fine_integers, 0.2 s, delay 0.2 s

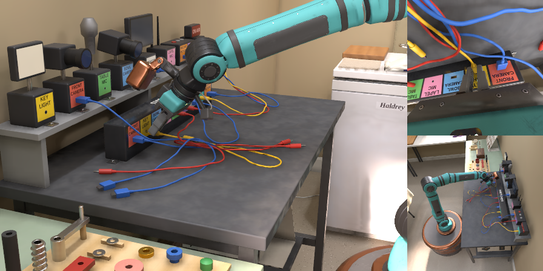R 735 238 57, 59 -3 -81, 5 100 0, 10. Camera 211 1380 463, 31 -89 -32, -94 -33 1
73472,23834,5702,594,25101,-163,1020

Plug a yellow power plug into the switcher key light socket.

74253,23743,5587,590,25060,-158,0
